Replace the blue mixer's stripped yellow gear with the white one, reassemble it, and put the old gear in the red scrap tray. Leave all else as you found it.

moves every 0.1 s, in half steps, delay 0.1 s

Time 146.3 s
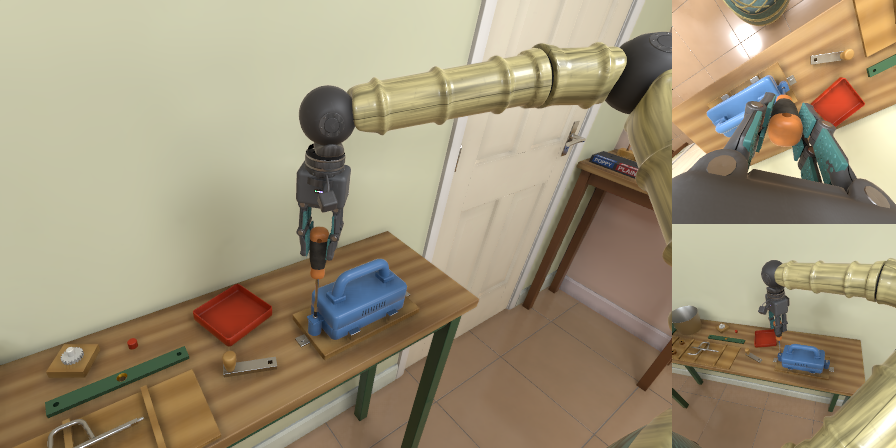C532 R501599402499600501400499509032e619522411

R501508502500394500500e504532513
R501508502500396500500e501530512
R500508500502396499500e501528512
R500508500502398499500e499526511
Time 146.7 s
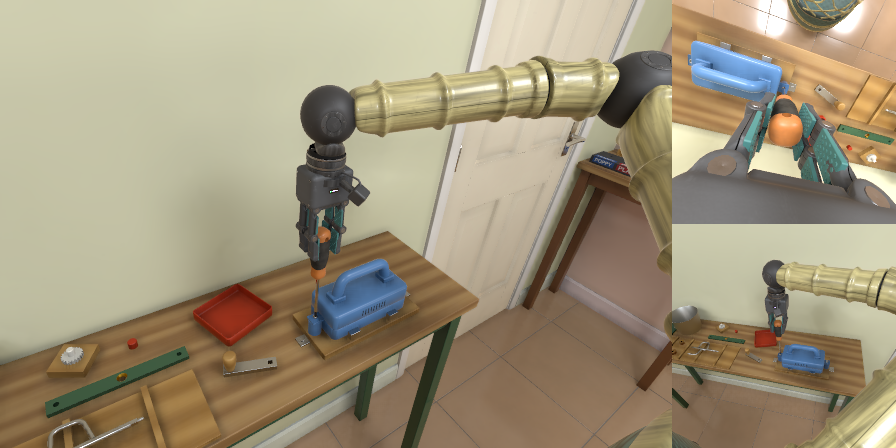C532 R501599402499600500423499436032e621528413

R500508500500412500500e498524509
R500508500500432500500e500518506
R500508500502460499500e499512504
Re499506502
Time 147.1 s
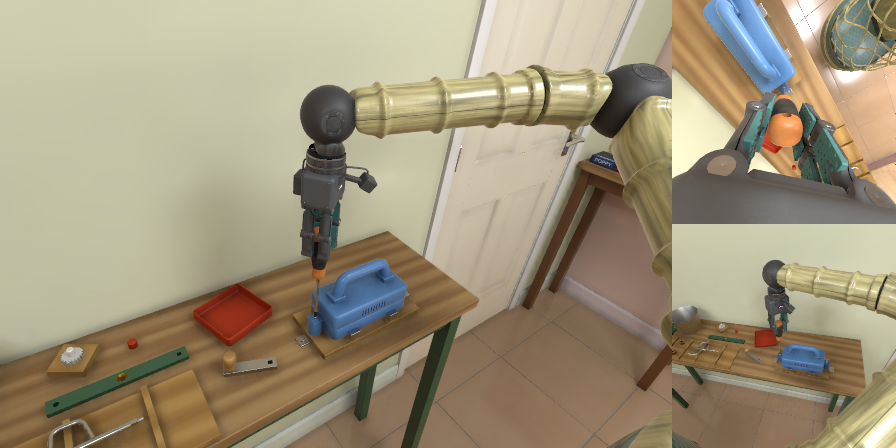C532 R501599402499600499477499403032e621533415

R500508500500496500500
hold
hold
R500498500
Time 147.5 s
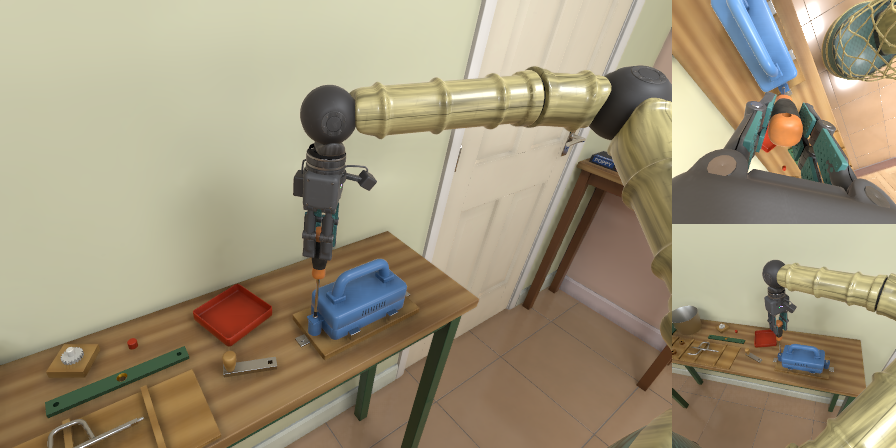C532 R501599402499600499484499401032e621533415

R498490501502504499500
R498488501502528499500
R499492498502554499500
R499498498500578500500e500482494
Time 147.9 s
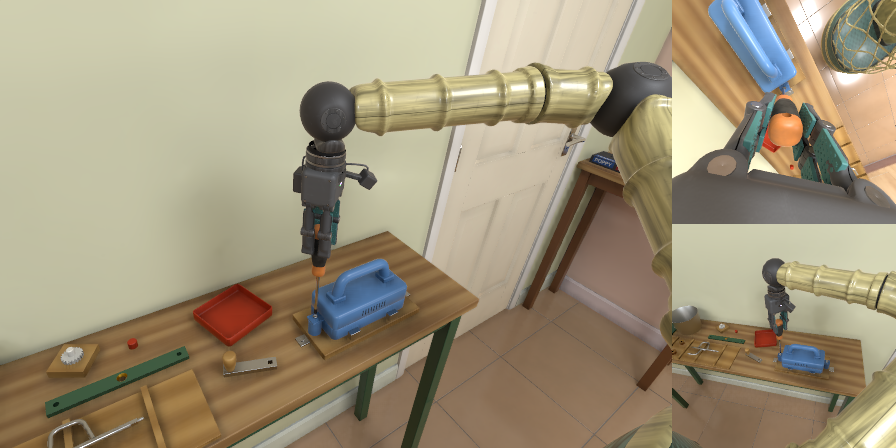C532 R501598402499600500470500405032e621532415

R499500498500594500500
R500500500500602500500e497476490
R499498498500604500500
R499498498500604500500e492474488
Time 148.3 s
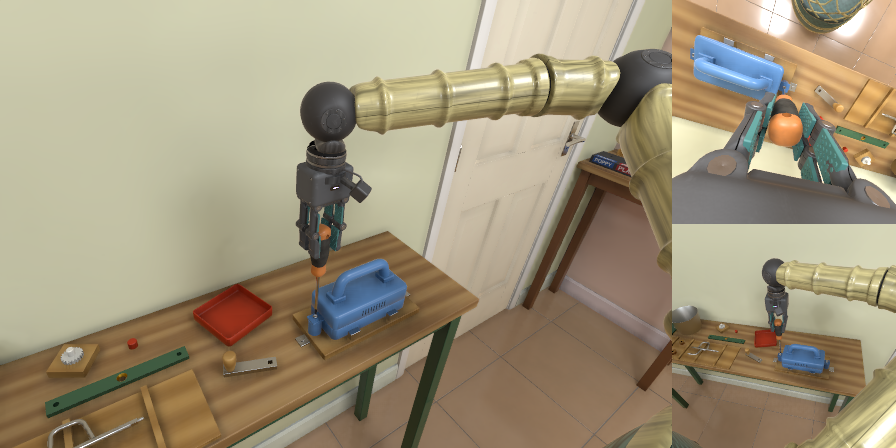C532 R501598402499600500415499447032e621527413

R499496498499602498500
R500498500500604500500e494472487
R500498500500604500500
R499500498500604500500e491468484
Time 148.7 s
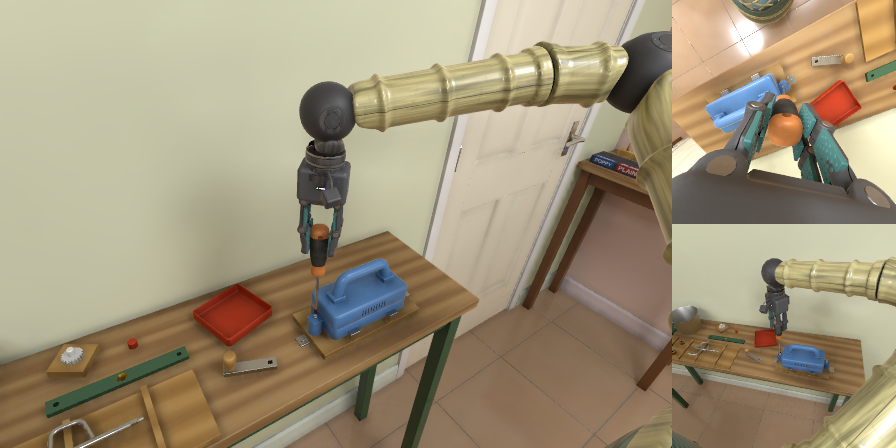C532 R501598402499600501403499522032e620521410

R498498499501602498500
R499498498501602498500e489468483
R499498498500604500500
R500500500500604500500e491466482
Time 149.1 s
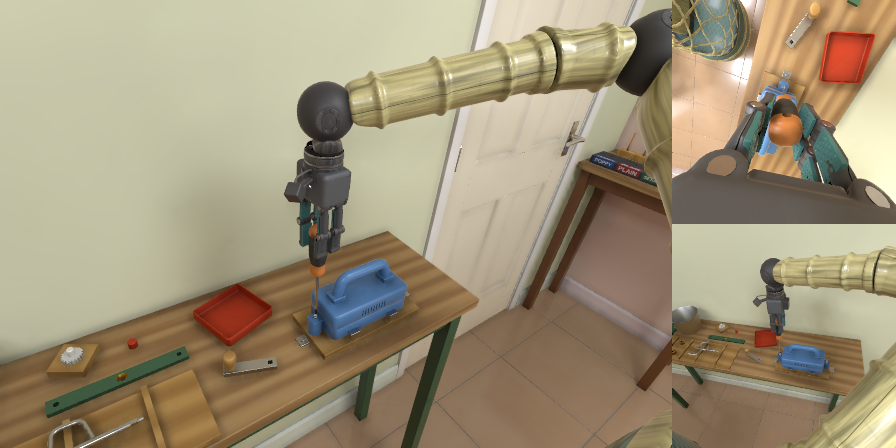C532 R501598402501600501446499584032e618513406

R500498500500604500500
R498498499502604499500e487462477
R498498499502604499500
R500498500500604500500e483458472
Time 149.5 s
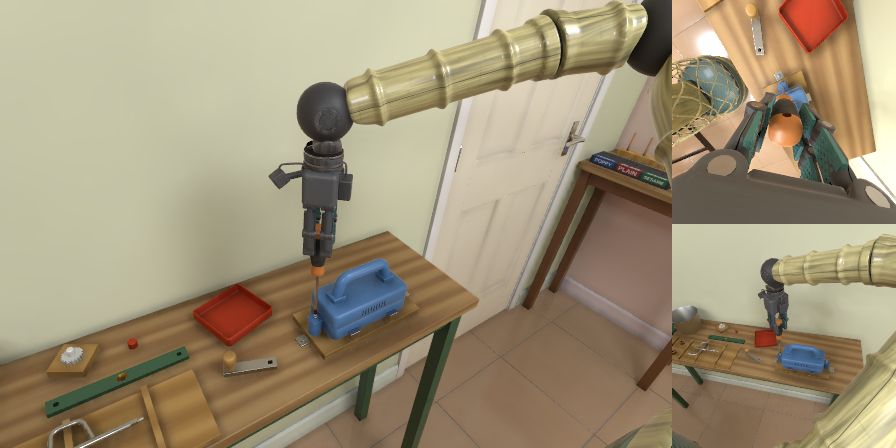C532 R501598402501600501521499598032e615505402

R500498500500604500500
R499498498500604500500e482456468
R499498498500602500500
R500498500499604498500e477456463
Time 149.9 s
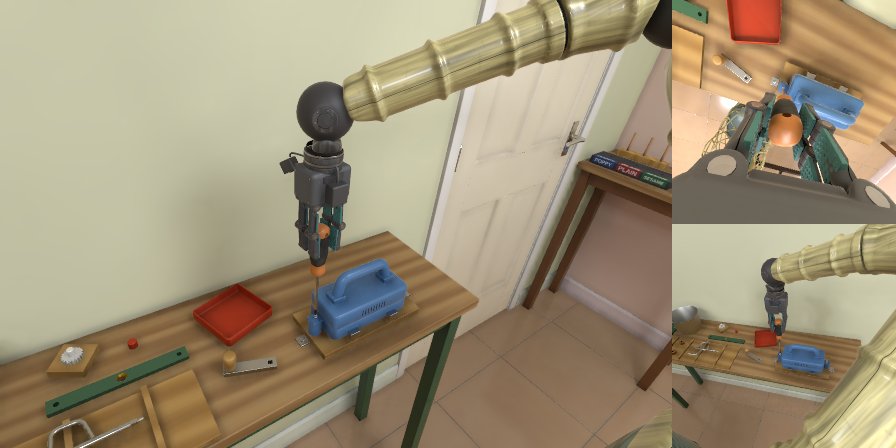C532 R501598402501600500584499554032e612496395

R500498500499602498500
R498498499502586499500e477460463
R499498498502566499500
R500498500500538500500
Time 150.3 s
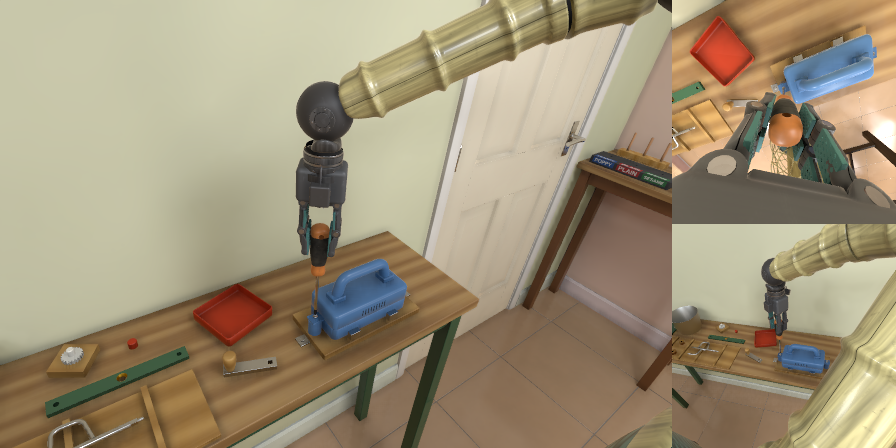C532 R501598402501600500599499488032e606486387

R500500500500514500500
hold
R500498500
hold
